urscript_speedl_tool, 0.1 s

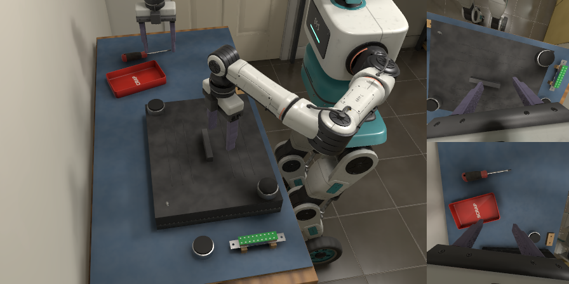R -183 854 1228, 0 100 0, 100 0 6, 84. L 29 854 806, 0 100 0, 52 0 -85, 84. Base. Camera 1020, 1 74 67, 100 -1 0

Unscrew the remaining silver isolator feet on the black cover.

speedl(in_tool([-0.006, -0.002, 0.001, 0.00, 0.00, 0.00]), a=5) # right
rq_move(88) # right
speedl(in_tool([0.000, 0.000, 0.000, 0.00, 0.00, 0.00]), a=5) # left
rq_move(87) # left
set_base([0.000, 0.000, 0.52])
